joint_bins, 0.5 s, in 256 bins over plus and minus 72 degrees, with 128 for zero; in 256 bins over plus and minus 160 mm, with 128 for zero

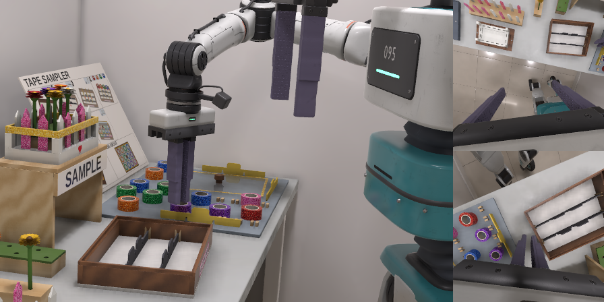R joints 103 45 -112 105 95 -75 -73, 450 -213 85, 0 0 -100, 76 65 0, 13. L joints 136 46 -102 112 -52 99 -114, 345 187 336, 0 0 -100, 0 -100 0, 128. Torso joints 399. Camera 557 1064 458, -15 -97 -21, -99 14 6

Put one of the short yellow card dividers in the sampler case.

128 144 127 141 122 127 89 26 128 128 128 128 128 128 128 255 129
